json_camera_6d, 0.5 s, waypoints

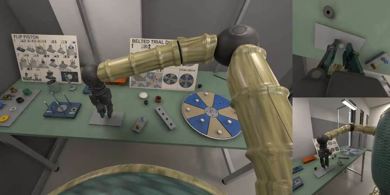R -201 74 682, 1 69 73, 100 5 -5, 24. Base. Head 17 47. Camera 604, 0 -69 -73
{"arm": {"position": [-0.201, 0.074, 0.682], "rotation": [0.069, -0.726, 0.684, 0.998, 0.046, -0.051], "gripper": 0.024}, "base": [0.000, 0.000, 0.000], "head": [0.291, 0.815]}

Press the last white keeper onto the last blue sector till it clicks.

{"arm": {"position": [-0.201, 0.092, 0.700], "rotation": [0.069, -0.726, 0.684, 0.998, 0.046, -0.051], "gripper": 0.024}, "base": [0.000, 0.000, 0.000], "head": [0.289, 0.815]}
